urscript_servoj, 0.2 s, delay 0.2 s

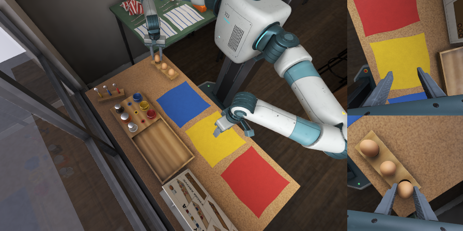R joints 72 62 -79 134 80 -92 18, 436 -292 60, 1 0 -100, 80 -60 0, 43. L joints 92 74 -83 130 -84 95 -33, 436 379 166, 0 -1 -100, 100 1 0, 66. Torso joints 666. Base. Camera 767 482 892, -22 -37 -91, -86 52 -1
servoj([1.2520, 1.0763, -1.3836, 2.3360, 1.3893, -1.5989, 0.3186]) # right
rq_move(170) # right
servoj([1.5982, 1.2875, -1.4573, 2.2694, -1.4735, 1.6646, -0.5764]) # left
rq_move(123) # left
set_torso([0.666])
set_base([0.000, 0.000, 0.0000])

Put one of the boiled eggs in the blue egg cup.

servoj([1.3515, 0.9599, -1.3606, 2.2392, 1.4869, -1.6680, 0.3376]) # right
rq_move(175) # right
servoj([1.5986, 1.2870, -1.4571, 2.2679, -1.4727, 1.6652, -0.5773]) # left
